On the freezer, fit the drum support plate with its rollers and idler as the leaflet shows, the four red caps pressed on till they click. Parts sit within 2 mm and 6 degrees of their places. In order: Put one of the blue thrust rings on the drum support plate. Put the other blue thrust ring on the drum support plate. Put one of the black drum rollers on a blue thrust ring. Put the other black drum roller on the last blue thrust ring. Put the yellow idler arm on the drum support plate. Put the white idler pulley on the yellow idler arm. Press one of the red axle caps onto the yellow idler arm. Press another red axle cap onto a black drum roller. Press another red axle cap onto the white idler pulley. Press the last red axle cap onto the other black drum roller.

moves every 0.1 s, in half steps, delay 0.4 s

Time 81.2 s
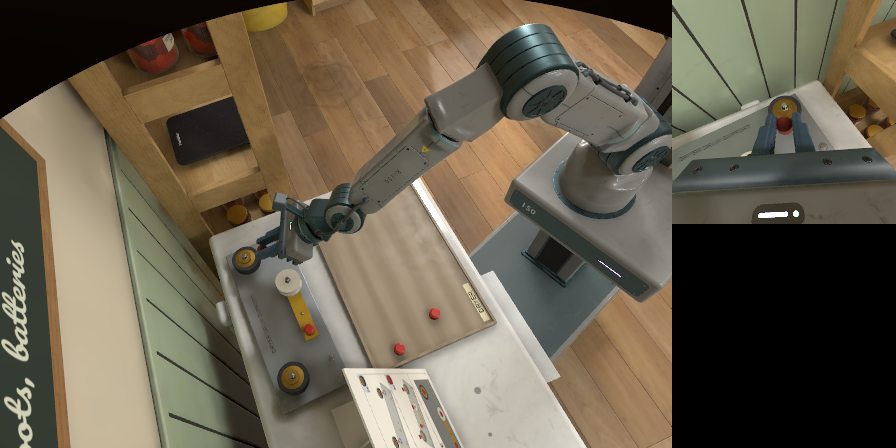C559 R445708356421562499499500600020e554611367

R487500499
R472502497
R462504498
R458506499
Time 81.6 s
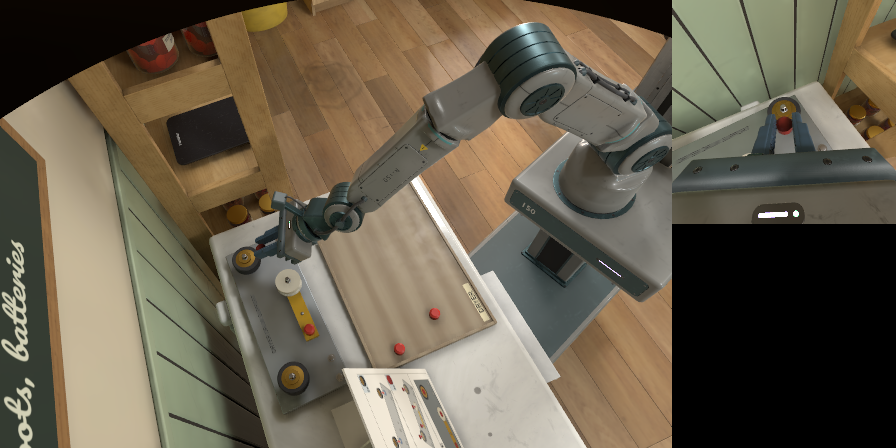C559 R445708356421562499499500600020e554611367

R466510498
R479514498
R493514499
R498510501
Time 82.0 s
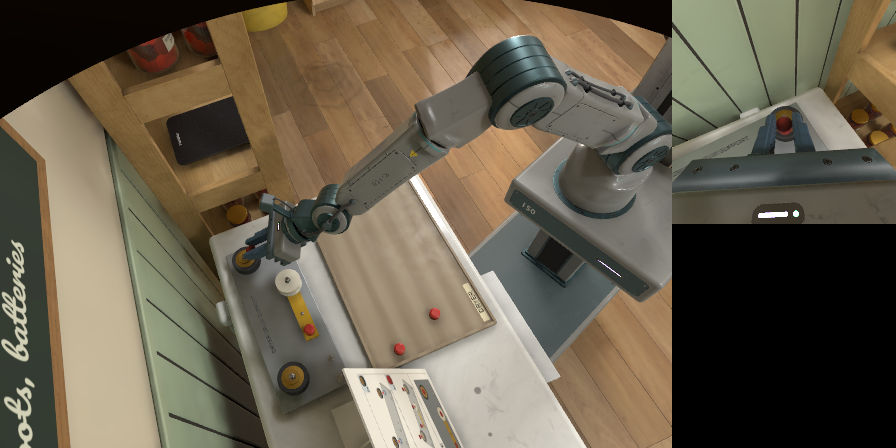C559 R438709356421562499499500600020e550616365

R500510500
R500510500
R500512500
R500512500
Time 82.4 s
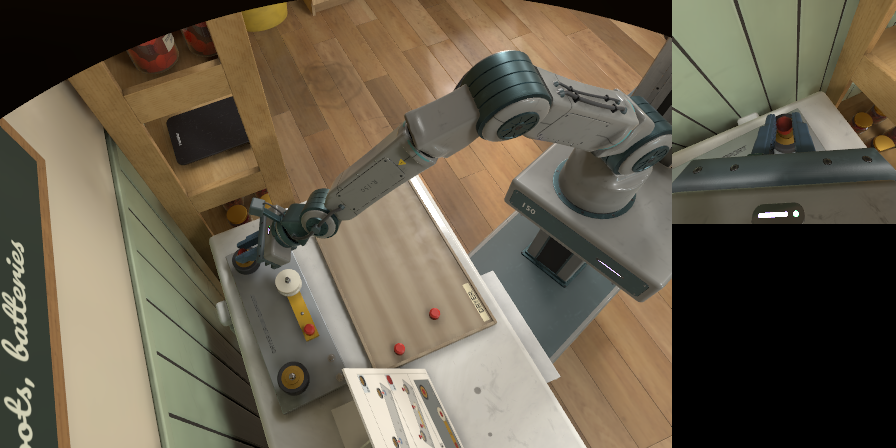C559 R435712356421562499499500600020e548619365

R500512500
R502516499
hold
hold
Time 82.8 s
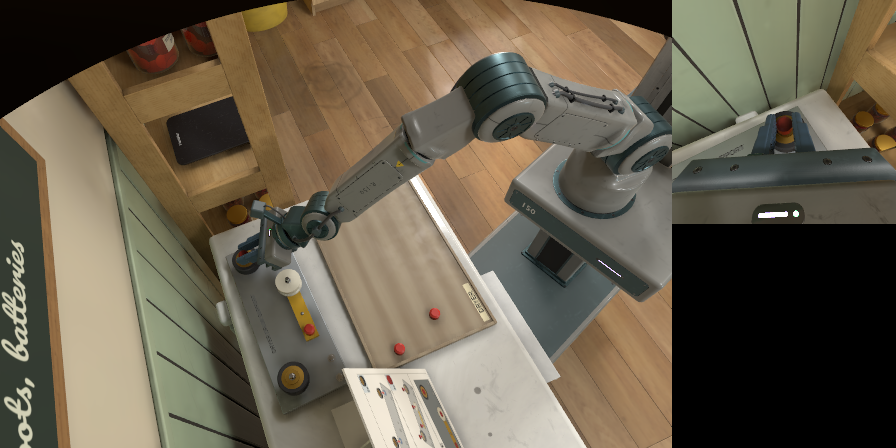C559 R435714356421561499499500600020e547620365

R502510499
R502506499
R502500499
R502496499
R502494499
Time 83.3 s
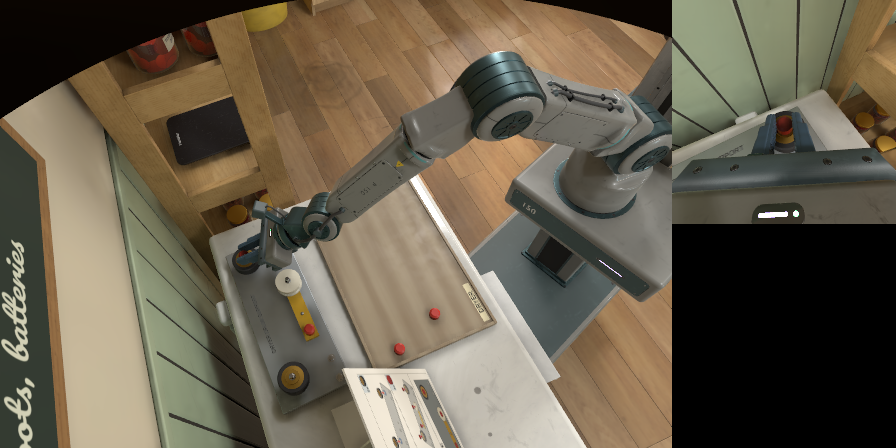C559 R435714356420561499499500600020e546620366

hold
hold
R502494499501500502515
hold
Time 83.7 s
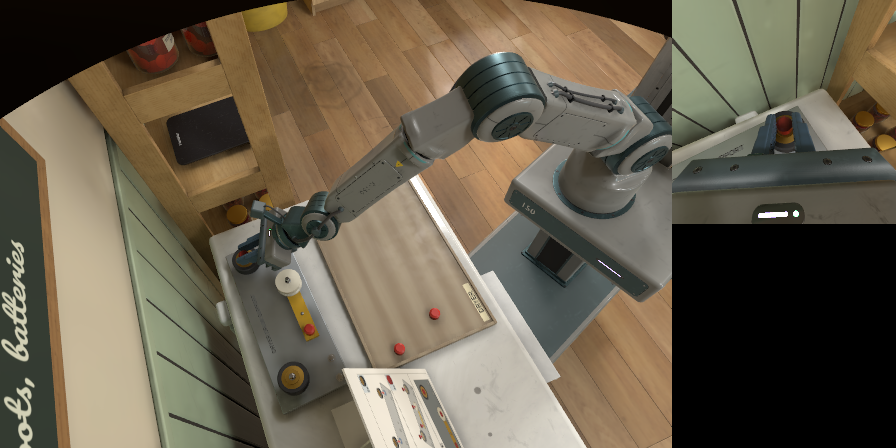C559 R435714356421562499499501600020e547620365

hold
hold
R503494501
R511480500
R531472495
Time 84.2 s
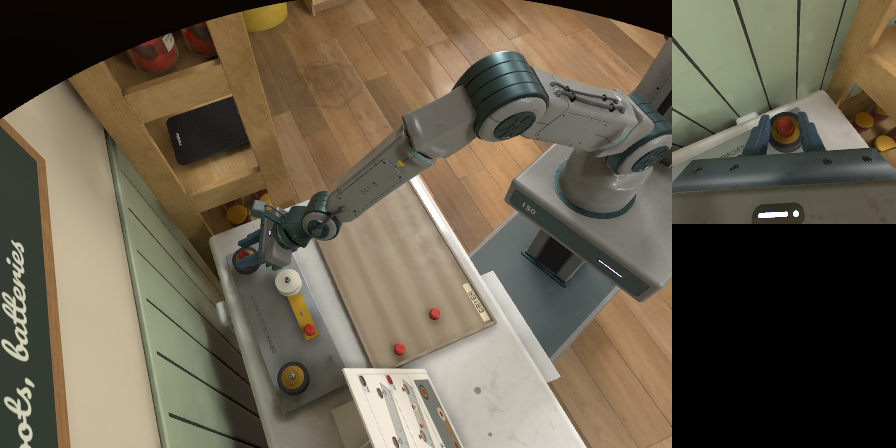C559 R435713355421561499499500600035e547620365

R556474488
R579484480
R596494470501502497500
R603502466
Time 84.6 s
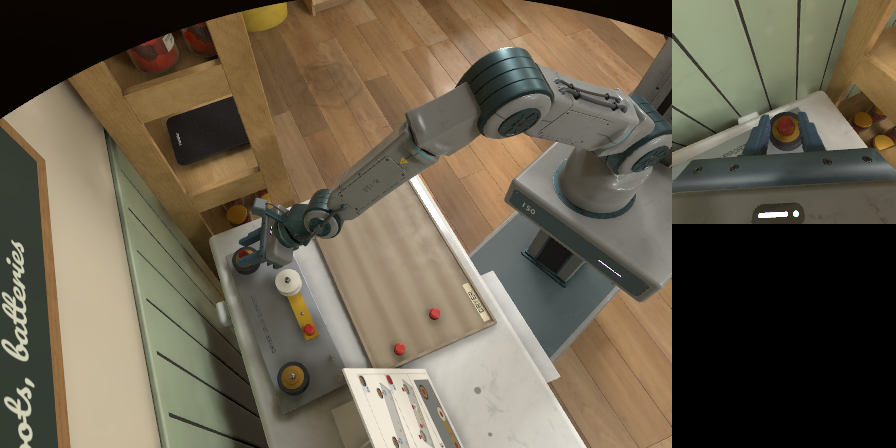C559 R437711355421561499499500600035e548618365

R606508467
R606512467500504500500
R605512465499504498500
R607512465
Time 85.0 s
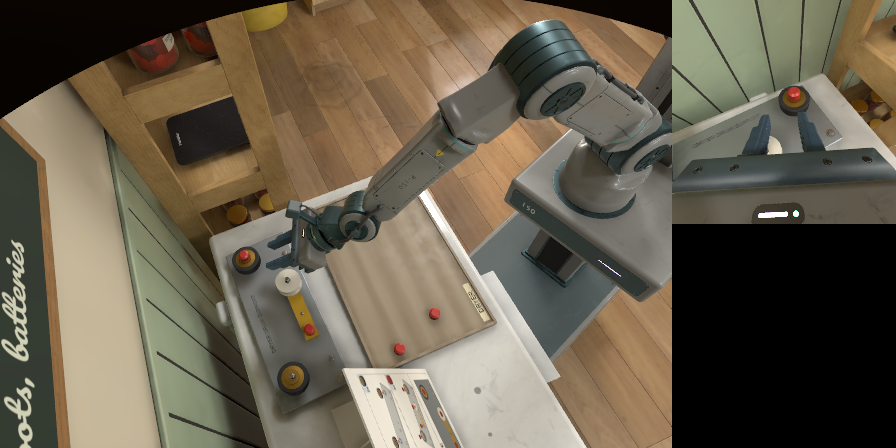C559 R458708349421562500500500600035e561606363

R606512467499502498500
R606512467500504500500
R605512465500504500500
R605512465
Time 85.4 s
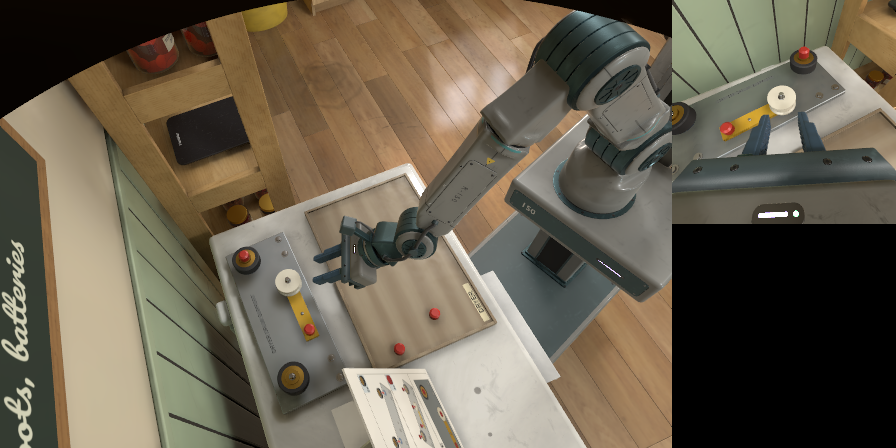C559 R481710342422562501501500600035e571599360

R605512465501502497500
R605512465501504497500
R603510466
R592510471
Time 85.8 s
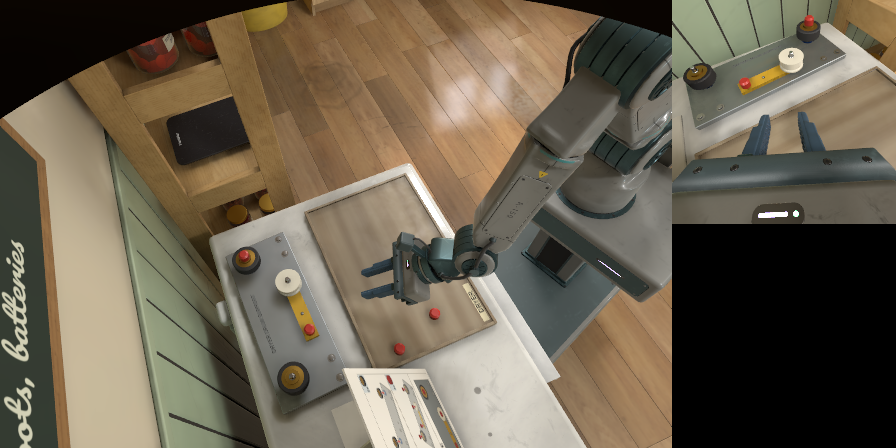C559 R504712335422562502503500600035e580596355

R577508476499502498500
R559508480
R542506485
R524502494
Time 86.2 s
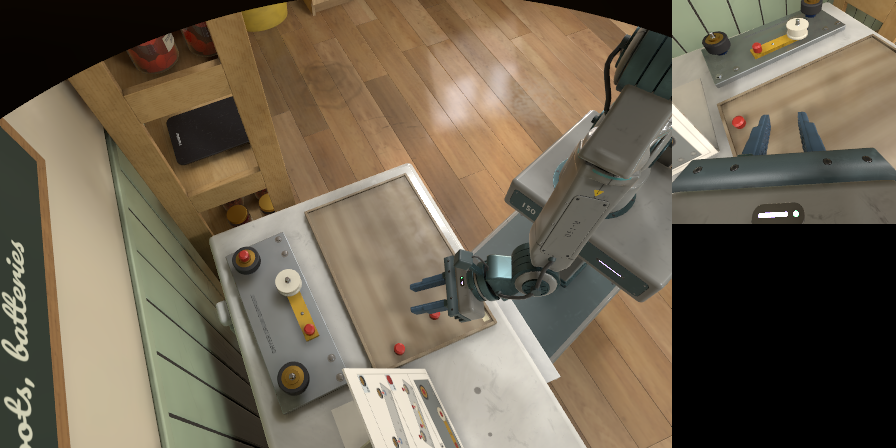C559 R524714329422562504505500600035e586594351

R510502498
hold
hold
hold
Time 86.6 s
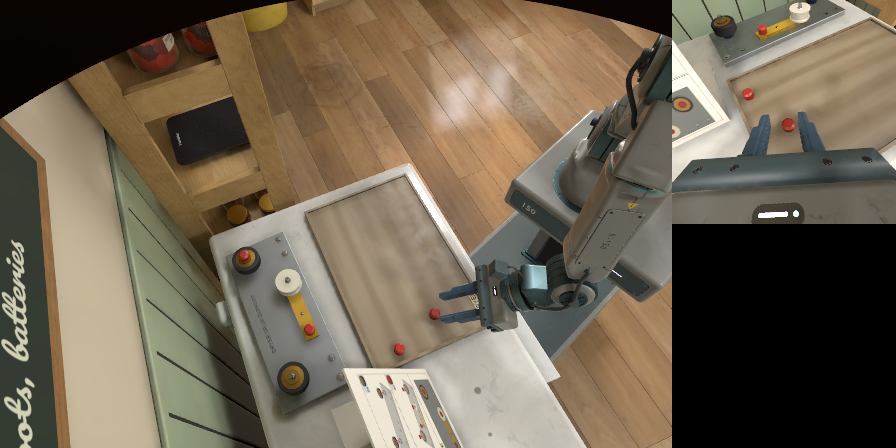C559 R536715325422563504506500600035e592594347

R490510502
R481524506
R476536506
R478540505
R483534506
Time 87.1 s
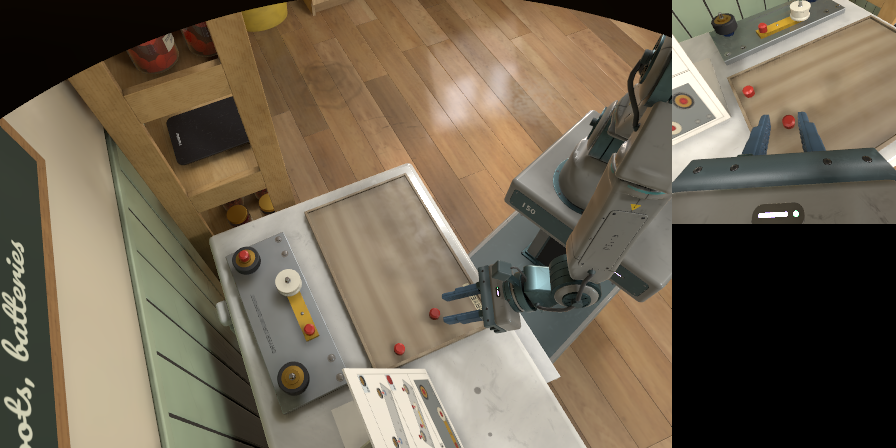C559 R536715325422563504506500600035e591595346

R490524502e486520480
R496512502
hold
R500500500
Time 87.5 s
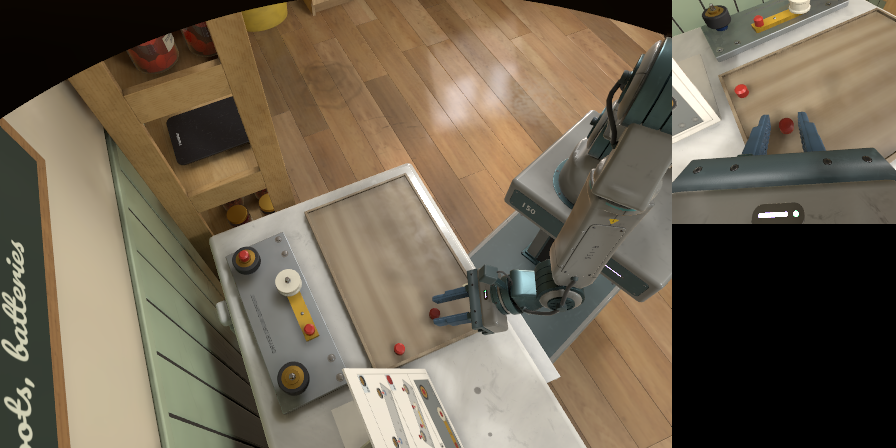C559 R532722326423563505506500600035e585600342

R500500500500500500465
hold
hold
hold
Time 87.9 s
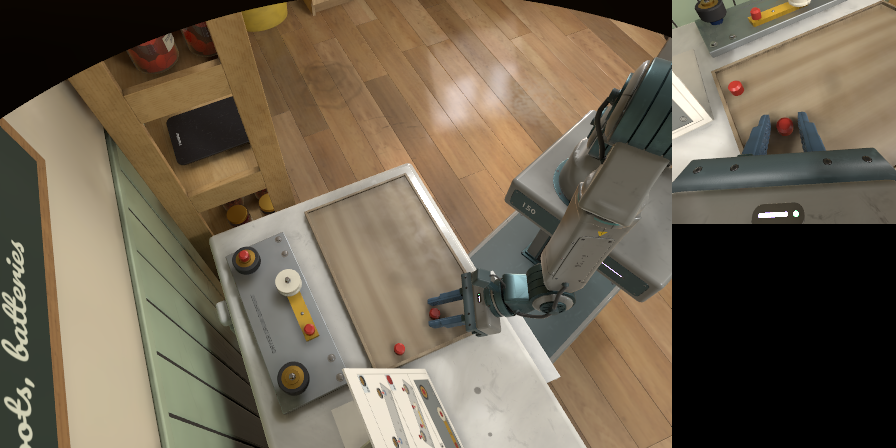C559 R531725326423563505506500600035e583602340

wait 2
R500484500
R496466502
R475454509500498500500
R448452517
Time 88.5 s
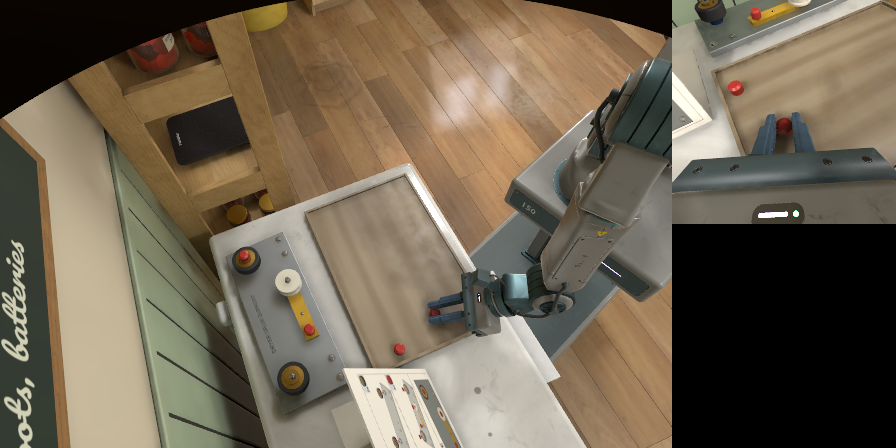C559 R531726326423563504506500600020e583602340

R422460522500496500500
R404470526501492502500
R394480528501490502500
R391488530500490500500
